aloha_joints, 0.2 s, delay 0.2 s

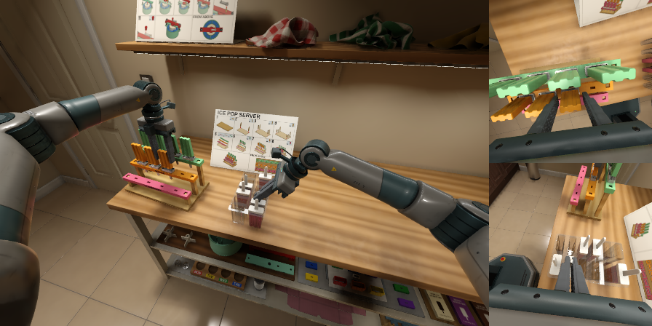R joints 73 22 -76 98 -95 65 -18, 600 90 987, 1 58 -82, 100 -1 0, 5. L joints 96 55 -94 74 -87 94 13, 664 495 1042, -5 1 -100, -11 -99 0, 60. Torso joints 751. Base. Head 14 37. Camera 141 24 1490, 77 20 -61, 25 -97 0
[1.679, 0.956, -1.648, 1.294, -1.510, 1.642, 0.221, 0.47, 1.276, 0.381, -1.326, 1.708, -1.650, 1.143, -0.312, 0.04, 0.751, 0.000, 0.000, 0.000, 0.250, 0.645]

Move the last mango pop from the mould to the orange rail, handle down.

[1.773, 0.896, -1.627, 1.244, -1.456, 1.775, 0.276, 0.47, 1.277, 0.380, -1.325, 1.704, -1.646, 1.145, -0.315, 0.00, 0.750, 0.000, 0.000, 0.000, 0.250, 0.647]
